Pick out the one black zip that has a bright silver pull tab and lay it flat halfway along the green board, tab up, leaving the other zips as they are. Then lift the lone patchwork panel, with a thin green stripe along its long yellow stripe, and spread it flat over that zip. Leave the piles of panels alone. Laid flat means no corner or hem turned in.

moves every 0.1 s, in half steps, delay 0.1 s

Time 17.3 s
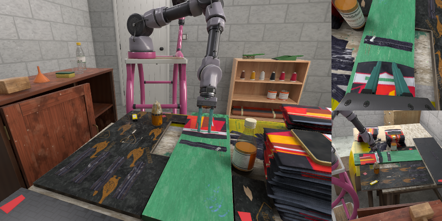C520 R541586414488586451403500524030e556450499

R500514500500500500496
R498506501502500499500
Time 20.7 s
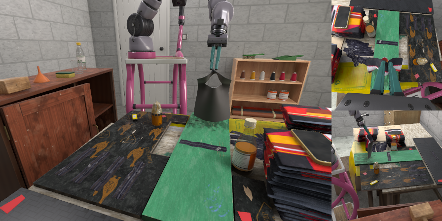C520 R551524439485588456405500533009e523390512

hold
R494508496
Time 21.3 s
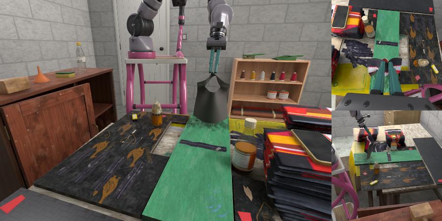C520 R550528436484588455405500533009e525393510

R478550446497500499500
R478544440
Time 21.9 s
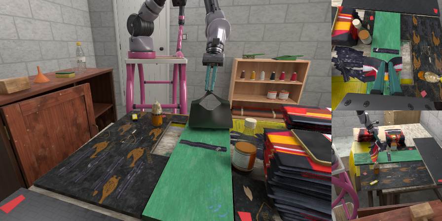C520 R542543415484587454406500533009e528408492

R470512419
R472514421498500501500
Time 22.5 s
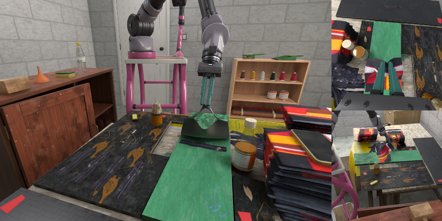C520 R533551389483586451405500532009e522421474

R477576438498500501500
R481584447496500501500
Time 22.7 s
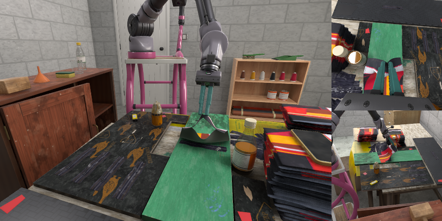C520 R531558382483586451405500533009e521430468

R485588457
R488584466
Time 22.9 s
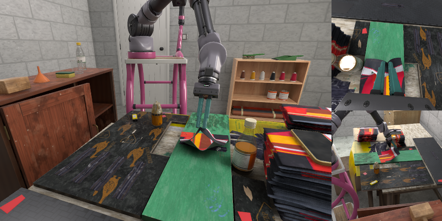C520 R529565377482585451406499533009e521435466

R490578474
R494562485
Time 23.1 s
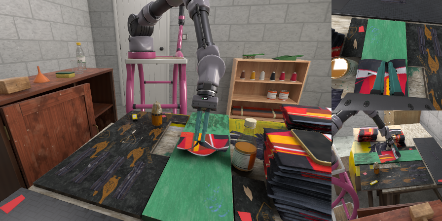C520 R527575373482585451406499533009e521444462

R496548491
R498530494
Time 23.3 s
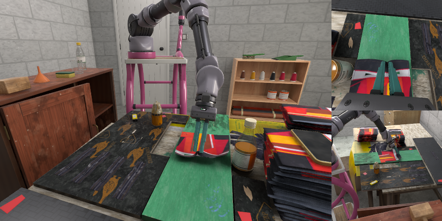C520 R527584371482585450406500533009e521454460

R499520498
R500508500
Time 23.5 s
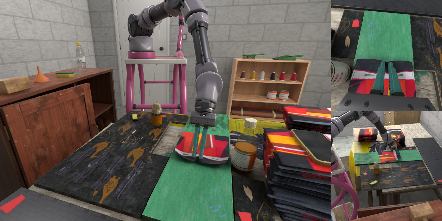C520 R527586370482585450406500533009e521455460

hold
hold
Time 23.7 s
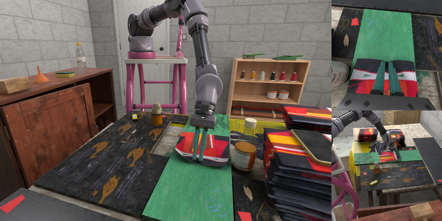C520 R527588370483585450405500533009e521457459

hold
R499496503498500501527
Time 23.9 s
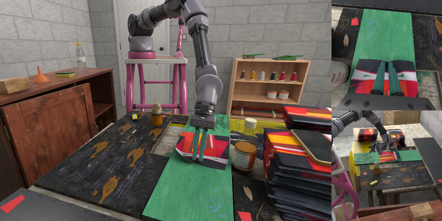C520 R527588370483585450405500533009e521457459

hold
hold
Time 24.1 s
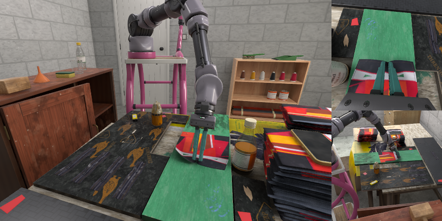C520 R526588370482585450405500533009e522457460

hold
hold
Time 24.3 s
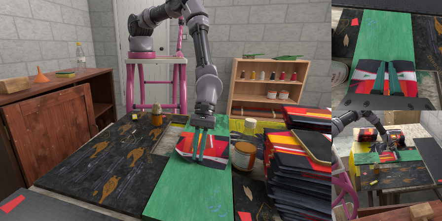C520 R526588370482584450405500533009e522457460

hold
hold
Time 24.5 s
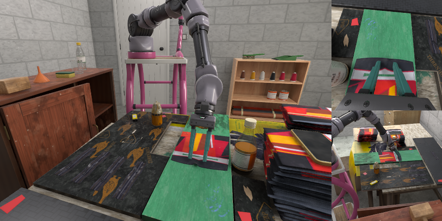C520 R526588370482584450405500533036e522457460

hold
R501492502
R501480502
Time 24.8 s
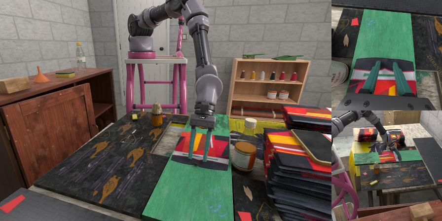C520 R526588370482585450405500533036e522457460

R500460506
R503440512
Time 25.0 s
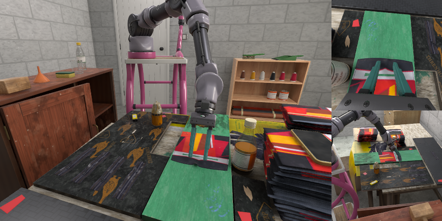C520 R527585370482584449405500533036e522456460

R508424525502500499540e505428524
R513420542502500499540e512418534
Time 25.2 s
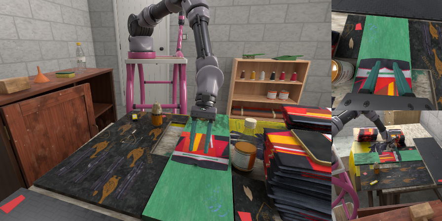C520 R527577373483585450405500533036e522446463

R519420557502500499540e515414543
R523424568502500499540
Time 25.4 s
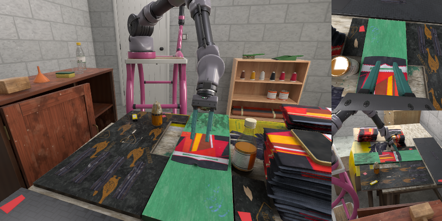C520 R529570377483585450405500532036e523442465

R522428571502500499540
R520434565502500499523
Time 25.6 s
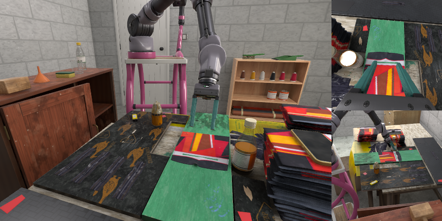C520 R532561386484585450405500532076e527428474

R516448552503500501500
R512466534
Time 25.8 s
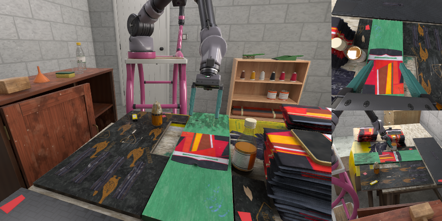C520 R533556390484586451405501532076e527425476

R506482519
R502492510
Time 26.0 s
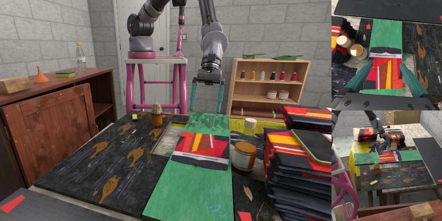C520 R534553393483586451405500532080e527421479

R500496504
hold
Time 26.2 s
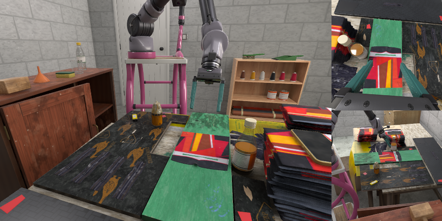C520 R535553394483586451405500532080e527420480

hold
hold
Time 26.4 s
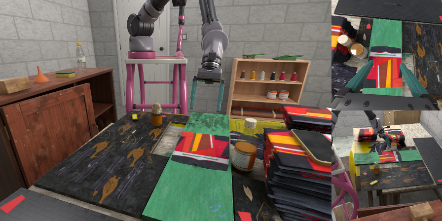C520 R535553394483586452405500532080e527420480

hold
hold
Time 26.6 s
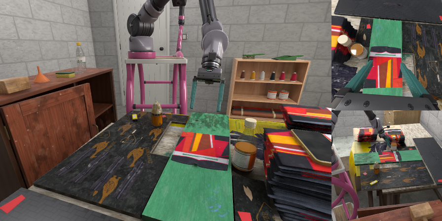C520 R535553394483586452405500532080e527420480

hold
hold
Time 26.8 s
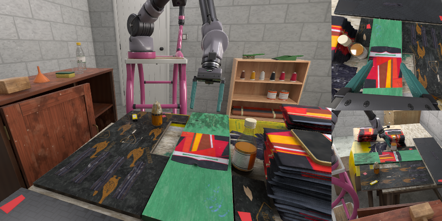C520 R535553394483586452405500532080e527420480

hold
hold
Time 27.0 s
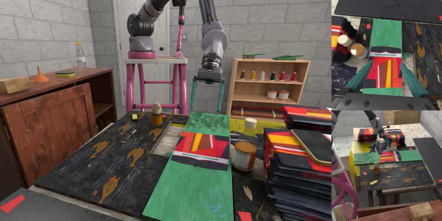C520 R535553394483586452405500532080e527420480

done
